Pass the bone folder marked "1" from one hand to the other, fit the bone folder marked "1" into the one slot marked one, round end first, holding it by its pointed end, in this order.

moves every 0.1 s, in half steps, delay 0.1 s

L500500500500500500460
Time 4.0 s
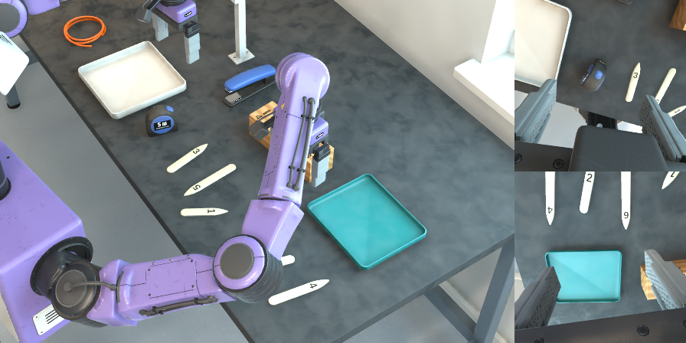C548 R518795520500600500432500574094e495774447 L456796608500600500568500426094e379744574

R500500500500488500500 L501504487500502500460
R500500500500468500500 L504508465500504500463
R500500500500440500500 L509516433500510500500
R499498499500414500500 L513520406500516500500
R499498499500394500500 L515528387500522500500
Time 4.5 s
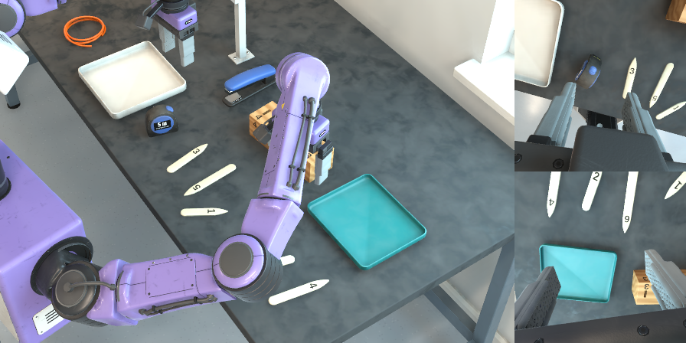C548 R518795520500600500415500553094e495773446 L457798600500600500564500423054e378742571

R500500500500382500500 L516532380500526500500
R500500500500376500500 L518538375500530500500
R500500500500374500500 L518544375500534500500
R500500500500374500500 L516548377499536501500
R500500500500374500500 L515552378499538501500
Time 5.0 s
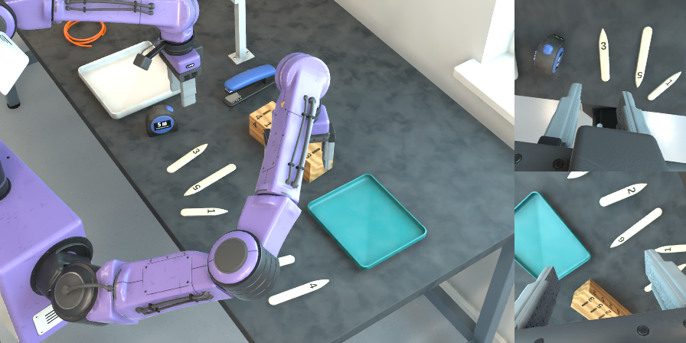C548 R518795520500600500405500469094e493770446 L461806575500600501546501411042e379739561

R500500500500374500500 L515558381497538500500
R500498500500374500500 L516564385499540499500e522508480
R500498500500374500500 L514574391499540499500e528518500
R500498500500374500500 L514580397500540500500e534522502
R499500501500378500500 L511586411500536500500
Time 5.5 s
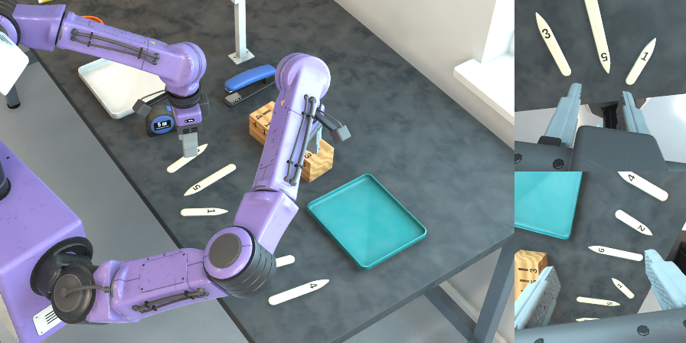C548 R518794520500600500474500403094e492767445 L464822549500600501517501401042e384741558

R500500500500384500500 L511586425500530500500
R500500500500398500500 L508582443499522499500e537530505
R500500500501418499500 L505576457499514499500e533530512
R499500501500444500500 L501564473499508499500
R499500501500470500500 L501550484
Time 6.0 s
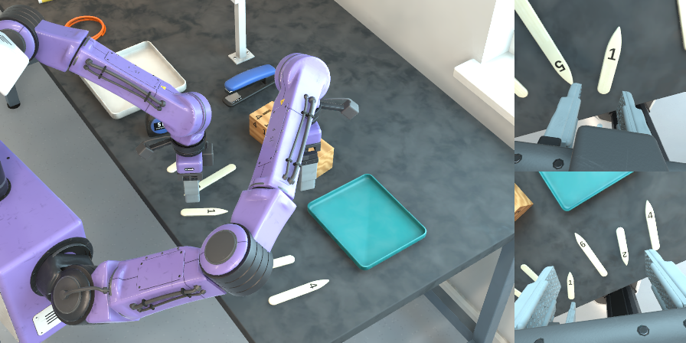C548 R518795520500600500536500407094e491765445 L465838539500600500504500400042e391747558

L501534490
hold
hold
hold
hold
L499502501
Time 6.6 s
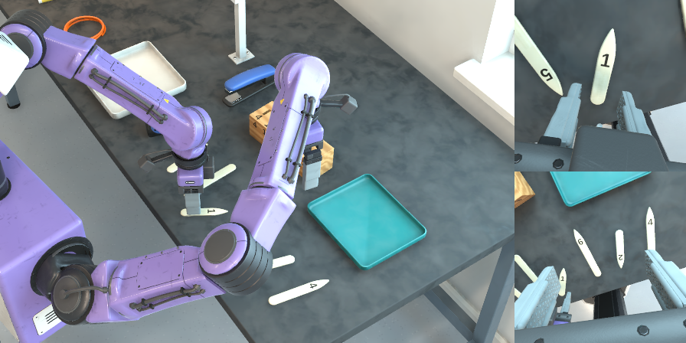C548 R518795520500600500538500408094e491765445 L466841538500600500504500400042e393748557

L500506500
L500512500
L500514500
L499516499
L497516500
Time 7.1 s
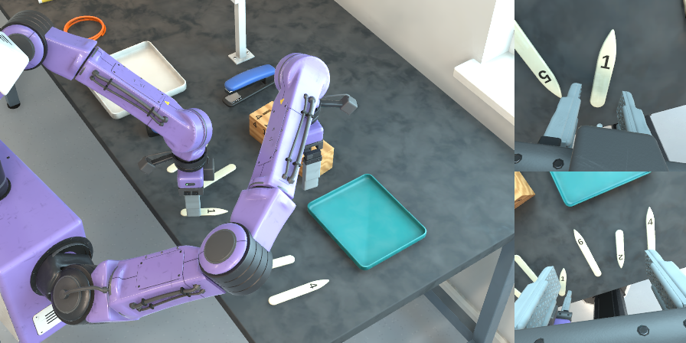C548 R518795520500600500538500408094e491765445 L466843538500600500504500400042e394749557

R500498500 L497516500
L499514501e506508508
L500514500e506510511
R500500500 L500514500
L500514500
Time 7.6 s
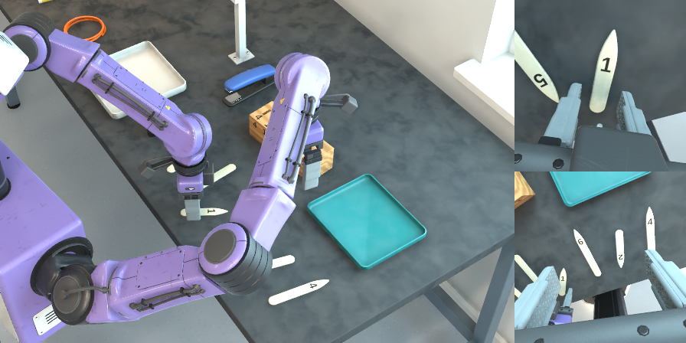C548 R518794520500600500538500408094e491765445 L465846538500600500504500400042e395750558

L500514500
L499514499e507510510
L500516500
L500516500
L500516500
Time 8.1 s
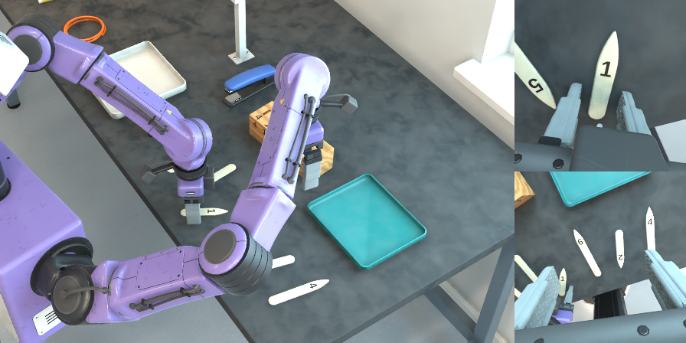C548 R518794520500600500538500408094e490765445 L465849538500600500504500400042e396752560

L500500500
hold
hold
hold
hold
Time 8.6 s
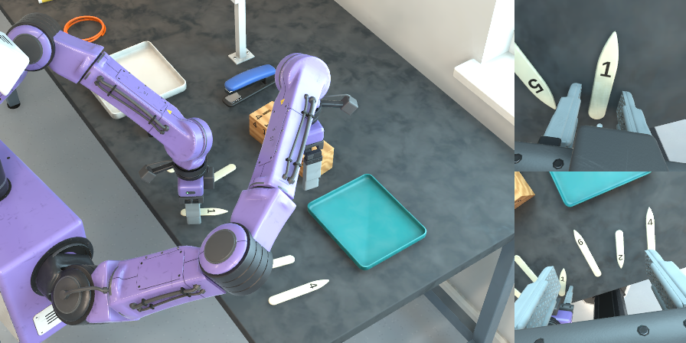C548 R518795520500600500538500408094e490765445 L465849538500600500504500400042e396752560

hold
R500500500500500500460 L500500500500500500473
R500500500500500500460
R500500500500500500460
R500500500500500500480
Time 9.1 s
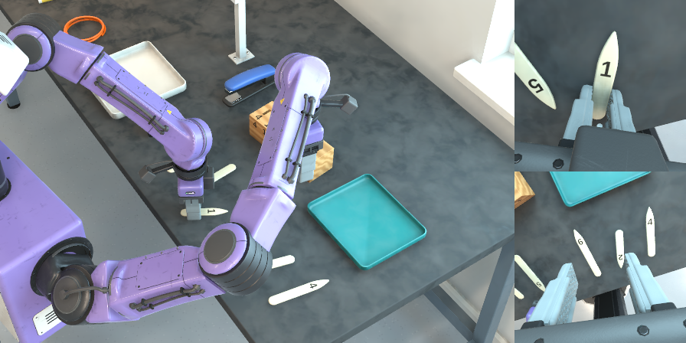C548 R518794520500600500538500408049e491765445 L465849538500600500504500400019e396752560

hold
L500500500500500500495
R494498506503498503500 L500490500
R482498519509494506500 L500470503
R469496532517488511500 L503444506497504494500
R458498540524480515500 L506424511493512485500
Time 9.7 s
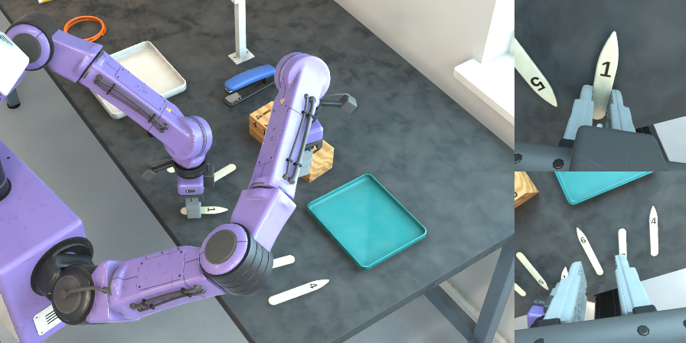C548 R516794522498600503541504409034e491766445 L466845538501600500503500400019e394750560

R454496545530476518500 L509416517488518475500
R454498545534474519500 L512420522487524468500
R455498543537474519500 L515430525485526463500
R458500540540474519500 L516442527487528462500
R460500539541474518500 L516450527487526459500
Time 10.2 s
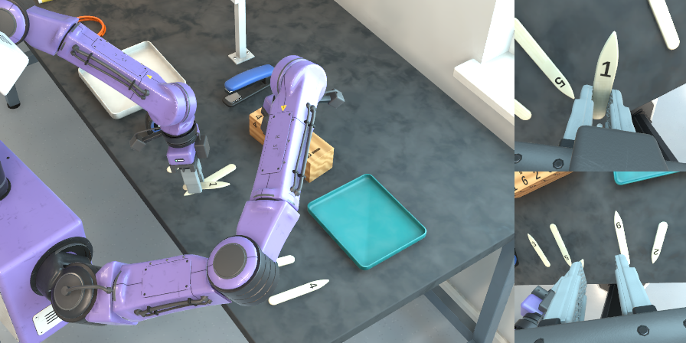C548 R506794532481594527555533423034e494773443 L468828543524596488484492402019e382745571

R461500537543476516500 L516456527488526461500
R461502537543476513500 L516458529489524459500
R460502536543476513500 L516462532491524458500
R460504536543478513500 L516464532492524456500
R461504535541480512500 L515468531494522458500
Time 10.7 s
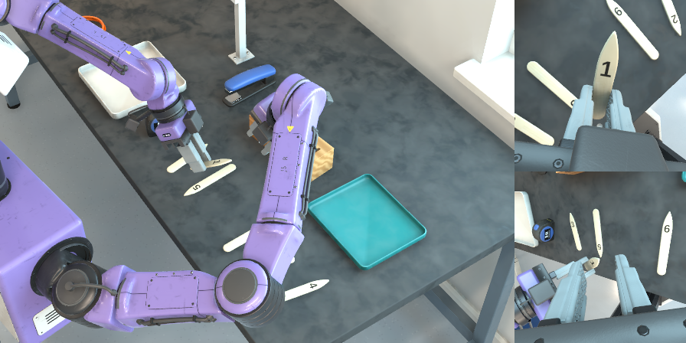C548 R499794539467582547561556444034e496781438 L471821548546586476466492406019e370747585

R462506533538482509500 L513472529497518463500
R465508530533486507500 L512474528497514469500
R466510526526488505500 L510480527498512473500
R469512523518492504500 L507484521498510479500
R475510517 L506490517500506486500
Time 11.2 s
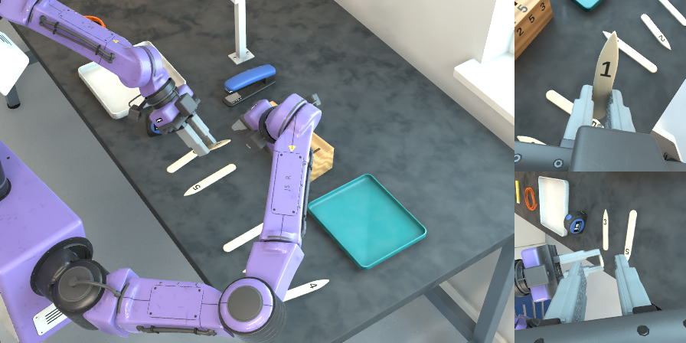C548 R491796545458568560563570466034e497787435 L474816554561572468455499411019e363753595

R485506510
R493502504
R499500501501500501500
hold
R500500500 L499500501
